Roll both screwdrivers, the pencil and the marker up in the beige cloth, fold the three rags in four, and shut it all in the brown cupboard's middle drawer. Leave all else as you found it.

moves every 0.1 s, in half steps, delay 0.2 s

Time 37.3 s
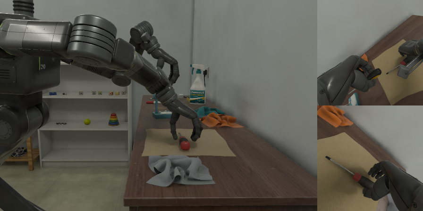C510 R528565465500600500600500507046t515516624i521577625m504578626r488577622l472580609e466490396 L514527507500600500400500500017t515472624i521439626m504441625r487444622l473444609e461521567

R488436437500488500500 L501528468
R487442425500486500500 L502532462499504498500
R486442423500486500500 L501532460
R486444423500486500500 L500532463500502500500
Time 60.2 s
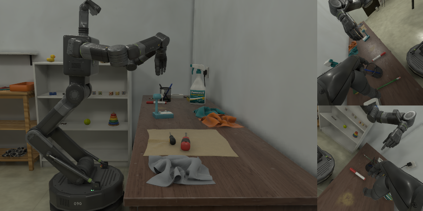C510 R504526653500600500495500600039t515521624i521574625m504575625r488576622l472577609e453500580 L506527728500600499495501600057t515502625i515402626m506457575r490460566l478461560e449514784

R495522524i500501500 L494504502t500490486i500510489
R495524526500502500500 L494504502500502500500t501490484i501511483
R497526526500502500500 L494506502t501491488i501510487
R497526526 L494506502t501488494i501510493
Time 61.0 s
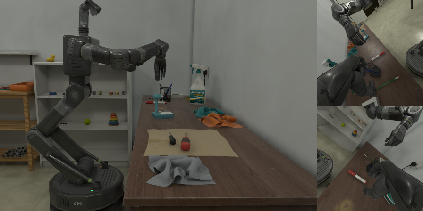C510 R504537663500600500498500600040t515520625i521575625m504575626r488576622l472577609e455505584 L505529729499600499496501600013t517473607i517433608m506457575r490460566l478461560e447516785

R495526526 L494506502502502499500t500501500i500502500
R495526526502502499500 L494506502
R496528524 L494506502t501496500
R496528524499504498500 L496506501t501495500
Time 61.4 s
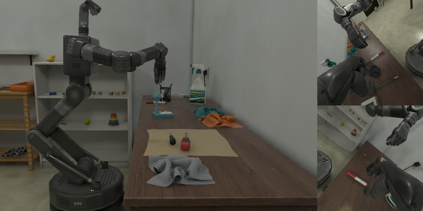C510 R503542668500600500499500600040t515520625i521575625m504575626r488576622l472577609e456508587 L505531729500600500496500600014t517475607i517434608m506457574r490460566l479461560e447517785

R496530522 L496508501t501496498i501504498m500500499r500500499l500500499
R497532518 L496508501t500499500i500501500m500500501r499500500l500500499
R498532515e502510508 L496510501t500500499i501502499m500499500
R498534513 L496510499t500495498i501505498m500499498r500499498l500500498
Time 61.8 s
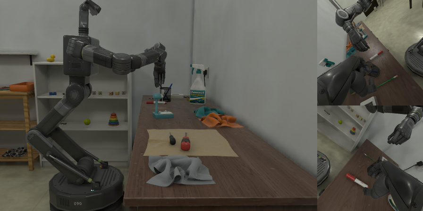C510 R503548671500600500501500600040t515520625i521575625m504575626r488576622l472577609e457511589 L504533729500600500496500600009t518471605i518437607m506457573r490460565l479461559e446518786

R495534512 L496512499t500499501i500499501m500499500r500500501l500500501
R495536512 L496510499t500500501m500500501l500500501
R497536511 L496510501
R497536511 L496510501
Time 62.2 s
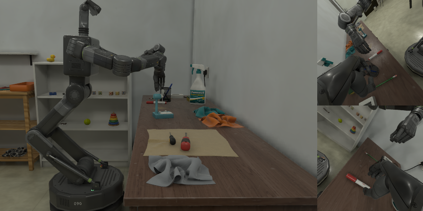C510 R502556674500600500501500600040t515520625i521575625m504575626r488576622l472577609e457514591 L504536729500600500496500600009t517470606i518436608m506456574r490460566l478461560e445519786

R496532509 L496510501
R496526507 L496508499
R497518505 L498506499
R499512502
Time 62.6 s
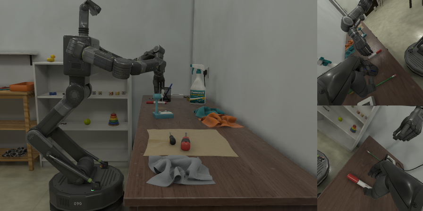C510 R502562676500600500501500600040t515520625i521575625m504575626r488576622l472577609e456517592 L503538730500600500496500600009t517470606i518436608m506456574r490460566l478461560e444520786

L498500499
hold
hold
hold
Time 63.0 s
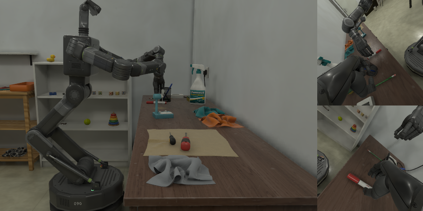C510 R502563677500600500501500600040t515520625i521575625m504575626r488576622l472577609e456518593 L503538730500600500496500600009t517470606i518436608m506456574r490460566l478461560e444520786

hold
hold
L499498496
R498498501
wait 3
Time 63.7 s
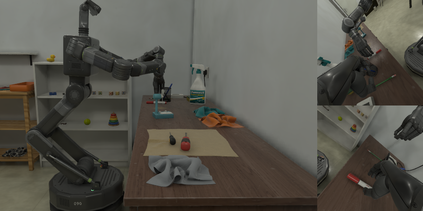C510 R502563677500600500501500600040t515520625i521575625m504575626r488576622l472577609e456518593 L503538729500600500496500600009t517470606i518436608m506456574r490460566l478461560e444521786

L498502499
R498500499 L498510499
R498504499 L498522499499502498500
R498508499 L498534501
R499510498 L498542501
R498510499 L498550499
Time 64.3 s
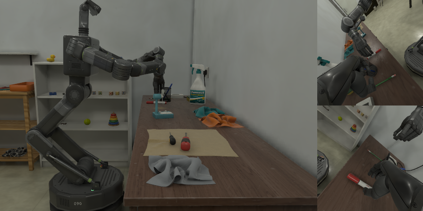C510 R502564677500600500501500600040t515520625i521575625m504575626r488576622l472577609e456518593 L503541729500600500497500600009t517470606i518436608m506456574r490460566l478461560e443522786

R498512499 L498552499
R498512499 L498554499
R498512499502500501500 L498552499
R498512499 L498552499
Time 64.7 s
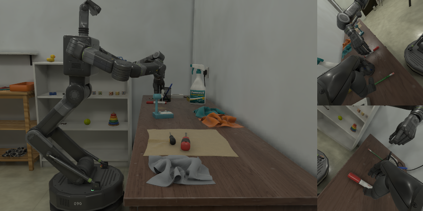C510 R502566676500600500501500600040t515520625i521575625m504575626r488576622l472577609e456519593 L503551729500600500497500600009t517470606i518436608m506456574r490460566l478461560e441527786

R498514499 L499552496
R500514500 L499552496
R498518501 L498552494
R498520499 L498552494
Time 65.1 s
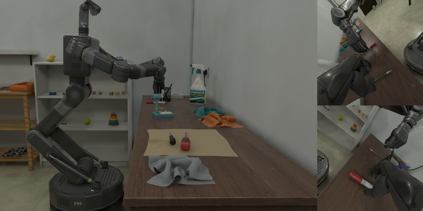C510 R502569676500600501500499600040t515520625i521575625m504575626r488576622l472577609e455521593 L503562729500600500497500600009t517470606i518436608m506456574r490460566l478461560e439531785

R498520499 L498546494
R498518499 L498540494
R498512501 L499528496
R498508501 L499518496
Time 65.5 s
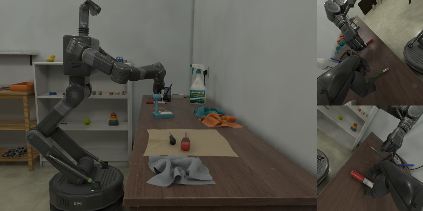C510 R502574676500600501501499600040t515520625i521575625m504575626r488576622l472577609e454523594 L503573728500600500497500600009t517470606i518436608m506456574r490460566l478461560e437534784

hold
L498502499
hold
hold
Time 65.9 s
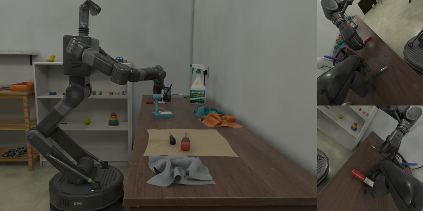C510 R502575677500600501501499600040t515520625i521575625m504575626r488576622l472577609e454524594 L504575727500600500497500600009t517470606i518436608m506456574r490460566l478461560e437535783

hold
Rt500506499i500496500m500494499r500495500l500495500
hold
Rt500505500i500495500m500494500r500495500l500495500
Rt500503500i500496500m500495500r500495500l500495500
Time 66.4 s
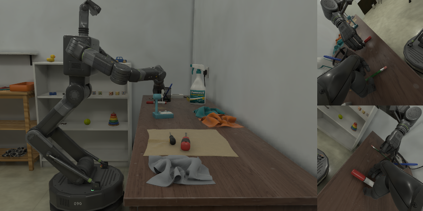C510 R502575677500600501501499600035t515522624i521573625m504572625r488573622l472575609e454524594 L503575728500600500497500600009t517470606i518436608m506456574r490460566l478461560e437536783

Rt500503500i500496500m500495500r500495500l500495500
Rt500504500i500496500m500495500r500495500l500495500
Ri500496500m500495500r500495500l500494500
Rt499504500i500496500m500495500r500495500l501494500
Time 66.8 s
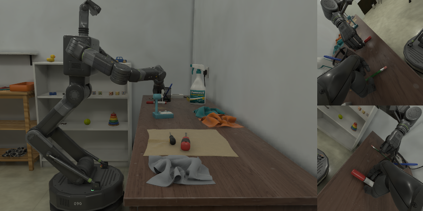C510 R502575677500600501501499600023t516527624i521567625m504565625r488566622l472568609e454524594 L503575728500600500497500600009t517470606i518436608m506456574r490460566l478461560e437536783

Rt499504500i500495500m500495500r500495500l501494500
Rt500504500i500495500m500495500r500495500l500494500
Rt500499500i500495500m500499500r500495500l500495500
Rt500499500i500495500r500495500l500495500
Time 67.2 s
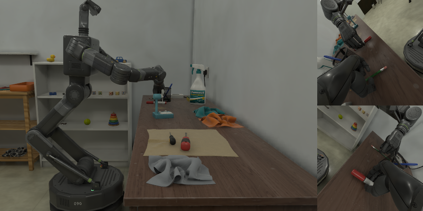C510 R502575677500600501501499600015t515531624i521562625m504560626r488561622l473561609e454524594 L503575728500600500497500600009t517470606i518436608m506456574r490460566l478461560e437536783

Rt500505499i500499500m500498499r500495500l500497500
Rt501513497i500497499m500496499r500497500
Rt502520494i500495497m500495498r500498499
Rt501519494i500492497m500495498r500497499
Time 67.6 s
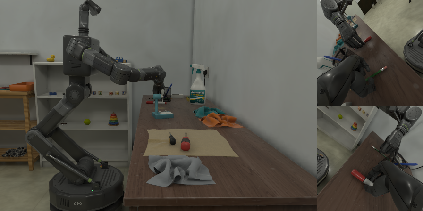C510 R502575677500600501501499600014t515530625i521559626m504559625r488556622l472556609e454524594 L503575728500600500497500600009t517470606i518436608m506456574r490460566l478461560e437536783

Ri500490496m500494497
hold
hold
L499498498
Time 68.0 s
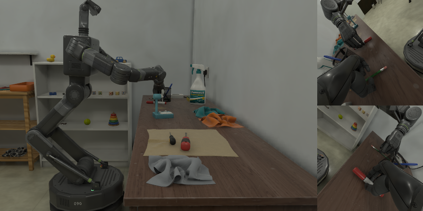C510 R502575677500600501501499600011t516533624i521560625m504558625r487555622l472555609e454524594 L503575728500600500497500600009t517470606i518436608m506456574r490460566l478461560e437536783

L502500499
L504502499
L506504500
L506504498
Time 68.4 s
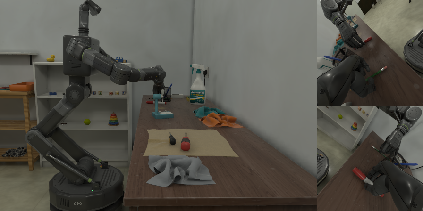C510 R502575677500600501501499600011t516532624i521560625m504558625r487555622l472555609e454524594 L504576728500600500497500600009t517470606i518436608m506456574r490460566l478461560e437536783

Rt499518494m501494498r500497499 L506504498
L504504499
L504506499
L502506499
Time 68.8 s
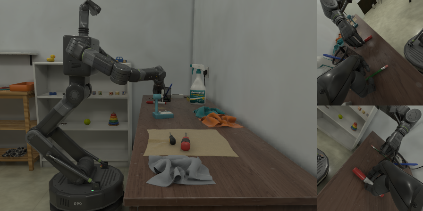C510 R502575677500600501501499600011t516532624i521560625m504558625r487555622l472555609e454524594 L505577727500600500497500600009t517470606i518436608m506456574r490460566l478461560e438536782

L499506498
L500506500
L498508501
L498508501
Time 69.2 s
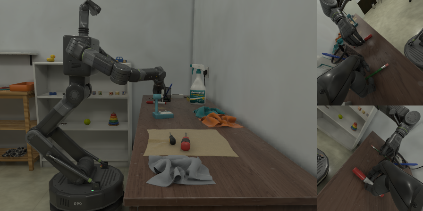C510 R502575677500600501501499600011t516532624i521560625m505558625r487555622l472555609e454524594 L506578727500600500497500600009t517470606i518436608m506456574r490460566l478461560e438536781

Rt498517494i499490497r501496498 L498508499
hold
hold
L498498501i499499500
